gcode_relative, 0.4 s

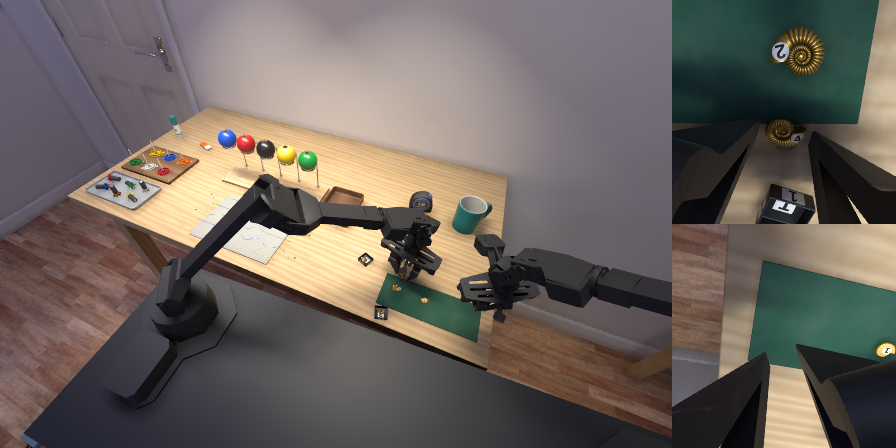R 296 -154 82, 13 5 -99, -41 91 -1, 18. L 371 24 15, 2 0 -100, 30 95 0, 31. Camera -133 29 707, 64 25 -73, 36 -93 0

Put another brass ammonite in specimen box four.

T2 G91 G1 X-0.4 Y-1.2 Z-0.1 A-0.2 B0.1 C-0.1 S21.7
